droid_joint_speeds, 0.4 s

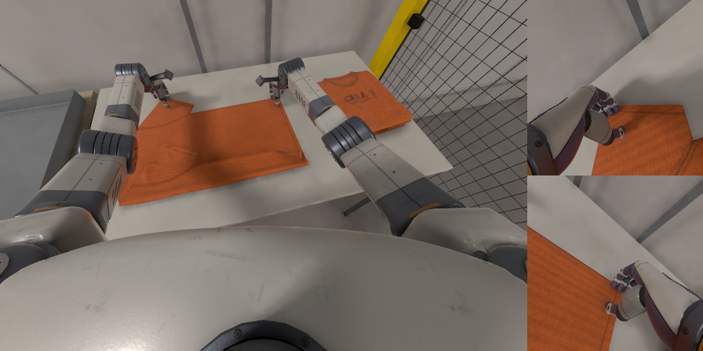R joints 61 -2 -39 35 26 -52 10, 778 -49 843, 3 0 -100, 97 25 3, 30, tips 15 25 124, 21 69 125, 4 69 125, -13 70 122, -28 72 109. L joints 58 24 -18 33 24 -52 5, 768 436 841, 2 0 -100, -97 -25 -2, 30, tips 15 -24 124, 21 -69 125, 4 -69 126, -13 -70 122, -27 -72 109. Torso joints 703. Base. Head 0 63. Camera 113 0 1394, 45 0 -89, 0 -100 0

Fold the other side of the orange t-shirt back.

[0.00, -0.01, 0.00, -0.04, 0.00, 0.04, -0.01, 0.69, 0.000, 0.000, 0.000, 0.000, 0.000, 0.000, 0.000, 0.000, 0.000, 0.000, 0.000, 0.000, 0.000, 0.000, 0.000, 0.02, -0.02, 0.00, -0.08, 0.00, 0.06, -0.03, 0.69, 0.000, 0.000, 0.000, 0.000, 0.000, 0.000, 0.000, 0.000, 0.000, 0.000, 0.000, 0.000, 0.000, 0.000, 0.000, 0.000, 0.000, 0.000, 0.000, 0.00, 0.00]
